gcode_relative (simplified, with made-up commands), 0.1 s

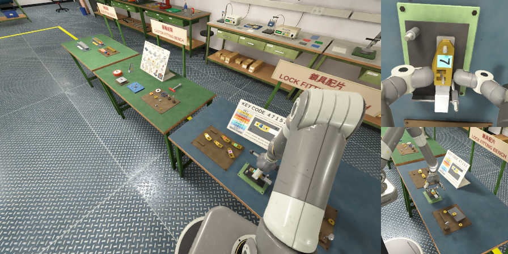R 515 9 60, -1 1 -100, 97 -23 -1, 24, tips 0 -25 158, 30 95 176, 0 22 160, -30 101 174. Base. Camera 7 195 902, 55 33 -77, 51 -86 0

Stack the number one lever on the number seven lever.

G91 G1 X5.8 Y21.0 Z9.5 A0.0 B-0.1 C-1.1 S34.0
M100 (index) 0.0 6.2 -4.5
M100 (ring) 0.0 4.6 -3.7
